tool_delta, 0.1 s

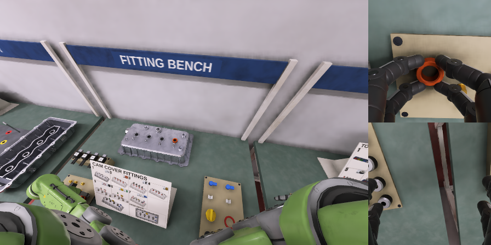R 485 645 69, 0 100 0, -93 0 36, 126, tips 18 -74 147, 18 74 147, -18 74 147, -18 -74 147. L -583 811 143, 0 100 0, -98 0 20, 12, tips 19 14 145, 18 -14 145, -18 -12 145, -18 13 145. Base. Head -4 48. Camera 813, 0 75 67, 100 0 0

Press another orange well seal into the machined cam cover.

R500500500i500500500m500500500 L500500496500500500488t499489496i500515494m500514494r500487495 B500500500
